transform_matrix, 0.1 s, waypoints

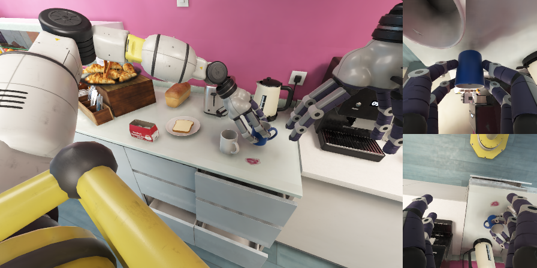R 675 0 1177, 0 0 -100, -46 89 0, 202, tips 29 -117 235, 29 116 235, -29 116 235, -29 -116 235. L 793 247 1005, 33 -59 -74, 88 47 1, 61, tips 29 43 234, 29 -43 234, -29 -42 233, -29 42 233. Camera 137 55 1469, 61 51 -61, 64 -77 0
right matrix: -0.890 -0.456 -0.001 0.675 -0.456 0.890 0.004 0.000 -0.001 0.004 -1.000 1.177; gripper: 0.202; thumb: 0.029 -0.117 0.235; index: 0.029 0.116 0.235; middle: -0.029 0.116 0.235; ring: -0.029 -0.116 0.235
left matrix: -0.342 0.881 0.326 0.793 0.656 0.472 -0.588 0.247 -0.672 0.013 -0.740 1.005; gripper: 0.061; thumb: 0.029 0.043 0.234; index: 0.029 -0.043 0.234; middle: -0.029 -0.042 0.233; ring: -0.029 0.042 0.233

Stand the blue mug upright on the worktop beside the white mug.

right matrix: -0.890 -0.457 0.000 0.675 -0.457 0.890 0.000 0.000 0.000 0.001 -1.000 1.177
left matrix: -0.322 0.902 0.287 0.731 0.669 0.431 -0.606 0.239 -0.670 -0.003 -0.742 0.997; gripper: 0.046; thumb: 0.029 0.027 0.229; index: 0.029 -0.019 0.227; middle: -0.029 -0.020 0.227; ring: -0.029 0.020 0.227
